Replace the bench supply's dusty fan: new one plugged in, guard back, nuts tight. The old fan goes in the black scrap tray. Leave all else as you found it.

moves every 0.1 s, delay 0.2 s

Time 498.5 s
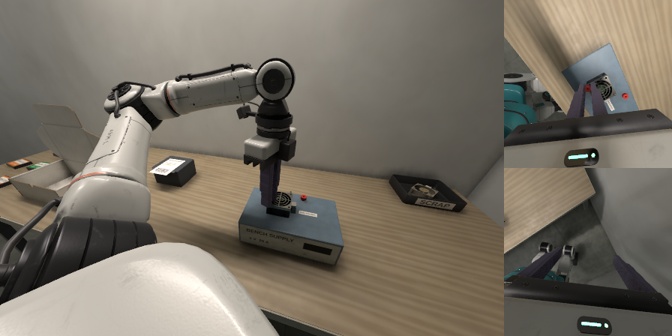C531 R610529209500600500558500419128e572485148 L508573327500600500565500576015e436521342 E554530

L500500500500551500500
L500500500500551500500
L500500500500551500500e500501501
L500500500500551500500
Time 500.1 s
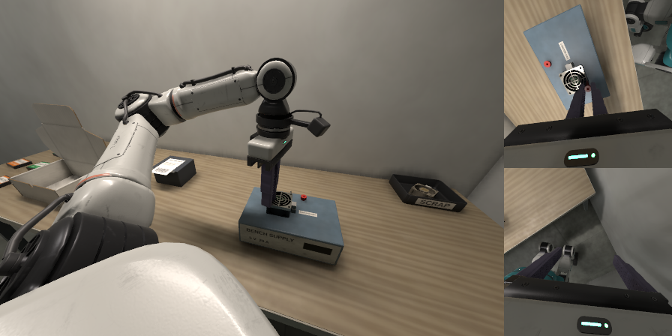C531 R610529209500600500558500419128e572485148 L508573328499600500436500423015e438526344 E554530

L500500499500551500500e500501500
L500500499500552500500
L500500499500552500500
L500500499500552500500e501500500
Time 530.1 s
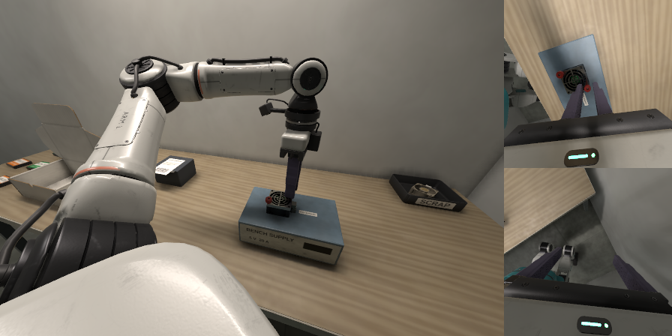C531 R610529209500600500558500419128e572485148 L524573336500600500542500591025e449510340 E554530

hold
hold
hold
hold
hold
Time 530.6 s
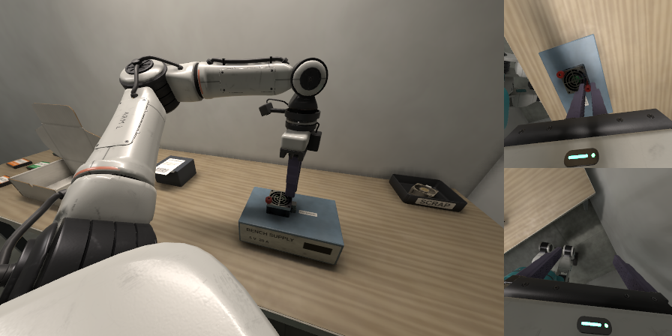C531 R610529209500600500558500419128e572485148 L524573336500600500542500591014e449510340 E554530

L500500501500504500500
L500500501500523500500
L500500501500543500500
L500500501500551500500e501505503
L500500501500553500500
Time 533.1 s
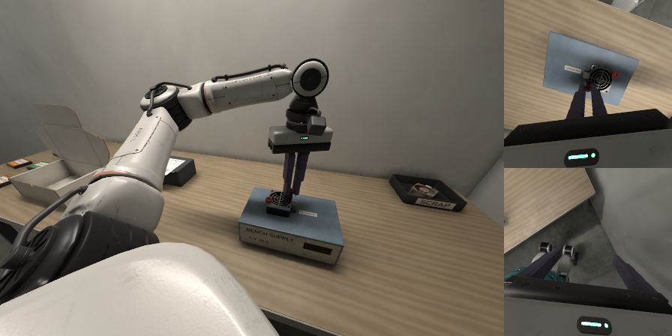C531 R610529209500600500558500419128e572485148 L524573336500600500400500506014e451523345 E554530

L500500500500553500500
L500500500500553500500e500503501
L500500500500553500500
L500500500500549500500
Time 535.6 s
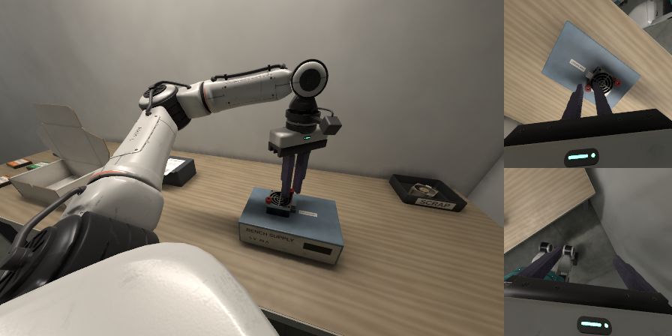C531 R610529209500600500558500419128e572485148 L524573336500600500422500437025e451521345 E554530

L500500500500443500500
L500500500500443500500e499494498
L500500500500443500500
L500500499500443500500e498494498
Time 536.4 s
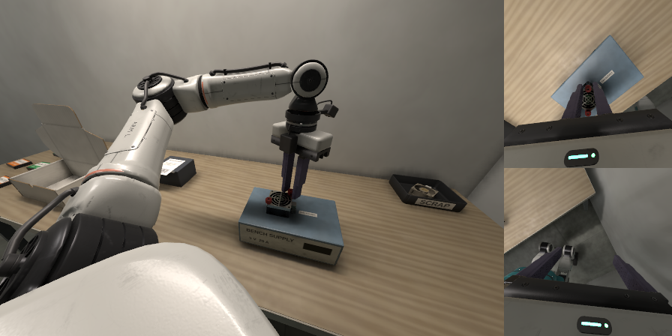C531 R610529209500600500558500419128e572485148 L524573336500600500577500436025e450516343 E554530

L500500500500443499500e498493497
L500500500500443499500
L500499500500442500500
L500500500499442500500e499492496
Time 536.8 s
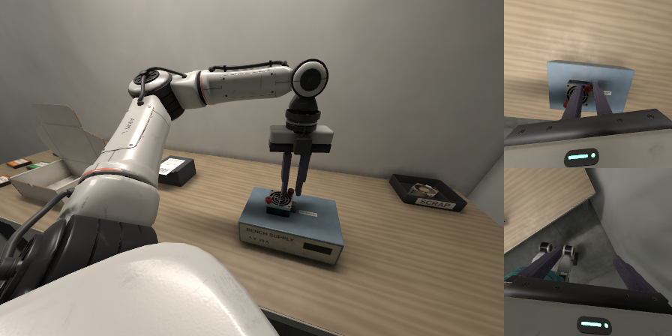C531 R610529209500600500558500419128e572485148 L524573336500600500598500518025e449513342 E554530

L500500500500443500500
L500500500500456500500
L500500500500479500500
hold
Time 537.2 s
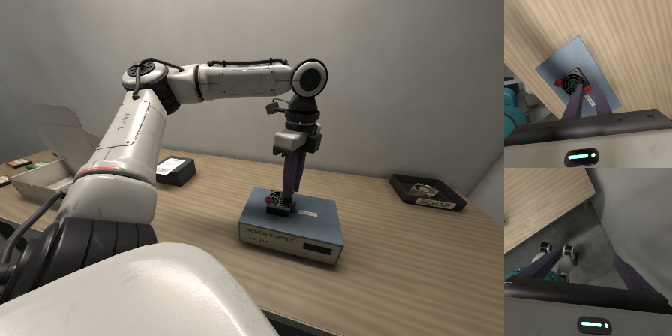C531 R610529209500600500558500419128e572485148 L524573336500600500551500586025e449510340 E554530

hold
hold
L501500500500500499475
hold
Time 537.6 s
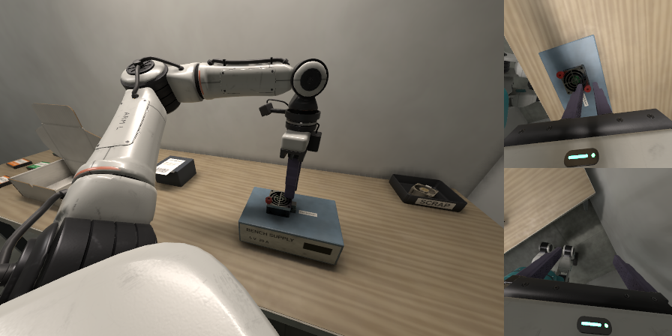C531 R610529209500600500558500419128e572485148 L524573336500600500541500591025e449510340 E554530

L500500500
hold
hold
hold
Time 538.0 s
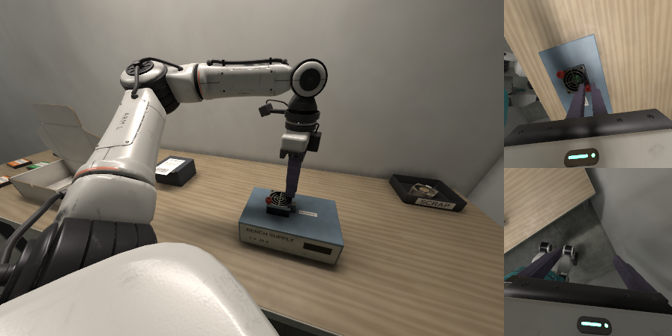C531 R610529209500600500558500419128e572485148 L524573336501600500541500591015e448511340 E554530

L500500501500513500500
L500500501500535500500
L500500501500548500500e501504502
L500500501500553500500
L500500501500554500500
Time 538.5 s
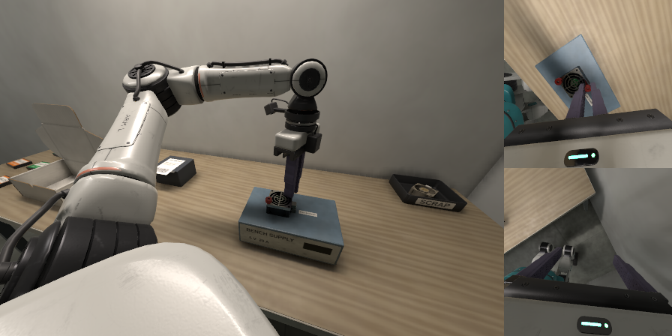C531 R610529209500600500558500419128e572485148 L524573336501600500576500564015e449512341 E554530

L500500501501553500500e502504502
L500500501501553500500
L500500501500554500500
L500500501500553500500e502505502
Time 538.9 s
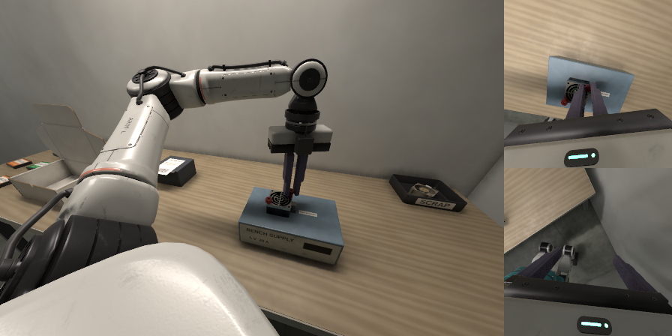C531 R610529209500600500558500419128e572485148 L524573336500600499599500488015e449515342 E554530

L500500501500553500500
L501500501500554500500
L501500501500553500500e501503502
L501500501500553499500
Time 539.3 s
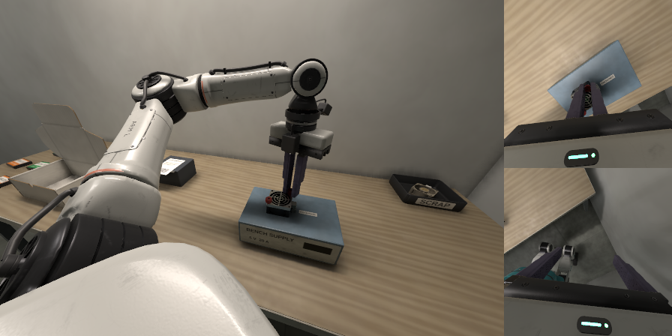C531 R610529209500600500558500419128e572485148 L524573336499600499558500419015e450517344 E554530

L501500501500554499500
L501500501500553499500e500504501
L501500501500553499500
L501500501500554500500
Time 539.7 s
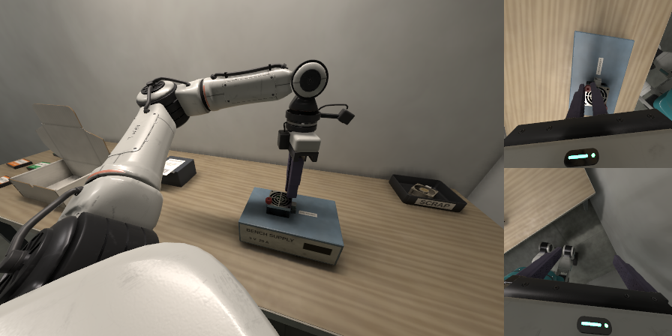C531 R610529209500600500558500419128e572485148 L524573336499600500480500402015e451519344 E554530

L501500500500553500500e501503501
L501500500500553499500
L501500500500554500500
L500500500500554500500e500503501
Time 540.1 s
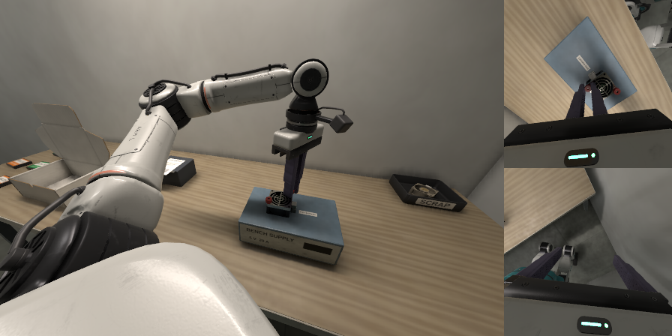C531 R610529209500600500558500419128e572485148 L524573336499600500415500448015e451521345 E554530

L500500500500554500500
L500500500500554500500
L500500500500554500500e500503501
L500500500500542500500
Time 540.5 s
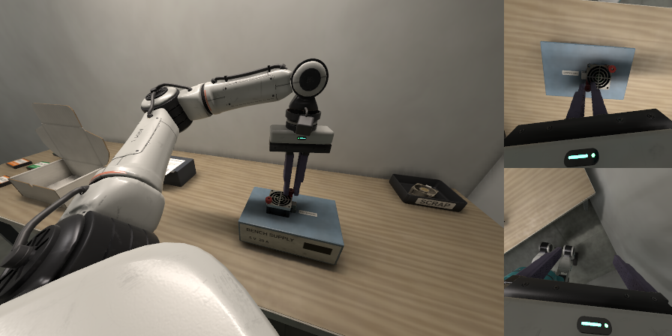C531 R610529209500600500558500419128e572485148 L524573336500600501404500527014e451523346 E554530

L500500500500520500500
hold
hold
L500500500500501500540
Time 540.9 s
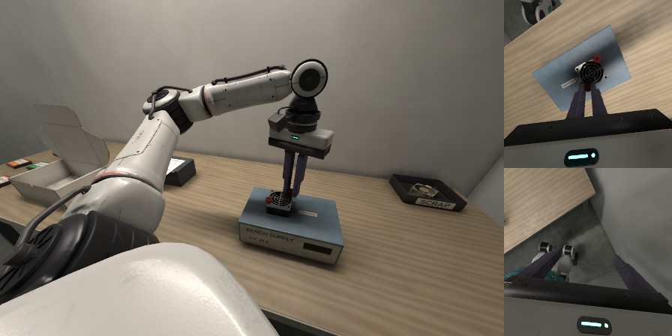C531 R610529209500600500558500419128e572485148 L524573336500600501420500560014e451524346 E554530

L500500500500501500540
L500500500500500500540
L500500500500500500540
L500500500500501500540
L500500500500501500539
hold
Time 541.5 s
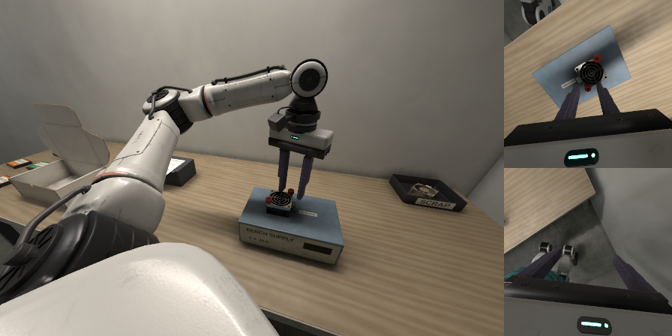C531 R610529209500600500558500419128e572485148 L524573336500600501421500561054e451524346 E554530

hold
hold
hold
L500499500
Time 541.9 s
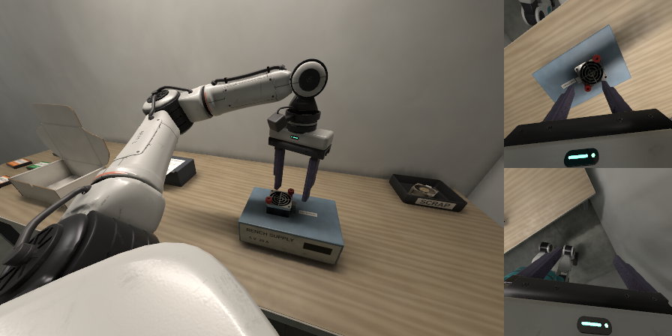C531 R610529209500600500558500419128e572485148 L524573336500600501421500561080e451524346 E554530

L500493500
L500484500
L499470501
L498459503e505483495
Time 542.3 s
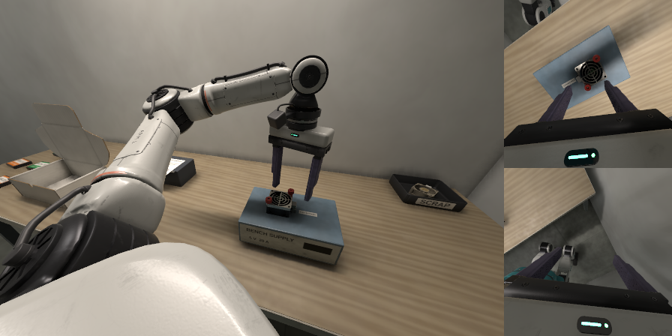C531 R610529209500600500558500419128e572485148 L524570336500600501421500561080e452522345 E554530

L495457507e503479493
L493461509e498476490
L492468510e496477490
L493475509e497482491
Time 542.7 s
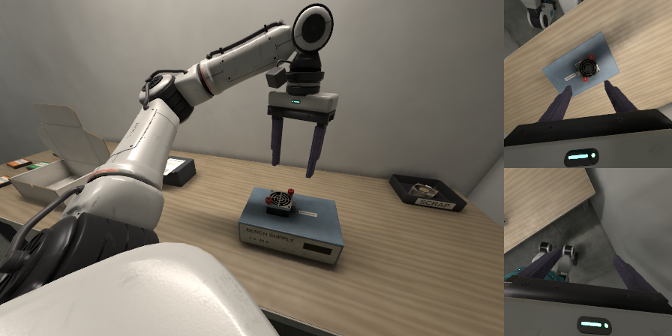C531 R610529209500600500558500419128e572485148 L522552339500600500421500561080e453514342 E554530

L495485507e498488494
L497491505e499493496
Le500496498
hold
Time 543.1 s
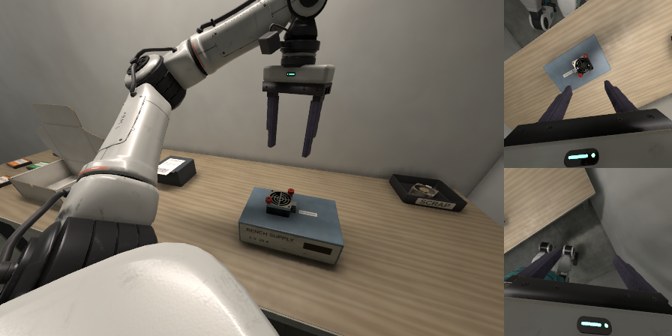C531 R610529209500600500558500419128e572485148 L519544342500600500421500561080e451508339 E554530

hold
L500500500
hold
hold
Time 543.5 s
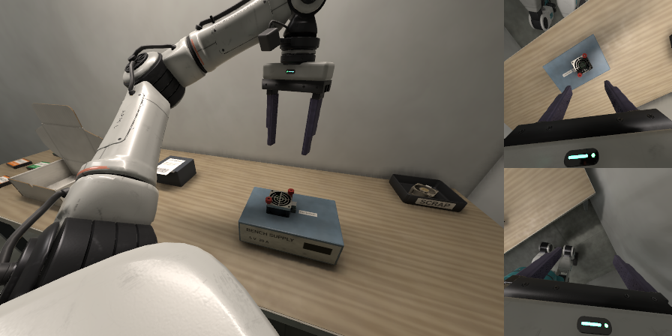C531 R610529209500600500558500419128e572485148 L519543342500600501421500561080e451508339 E554530

hold
hold
hold
hold
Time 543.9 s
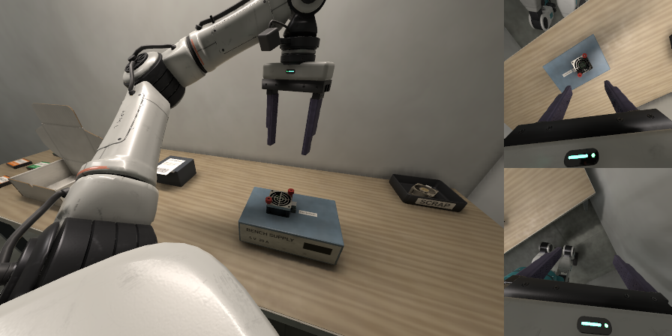C531 R610529209500600500558500419128e572485148 L519543342500600501421500561080e451508339 E554530

done
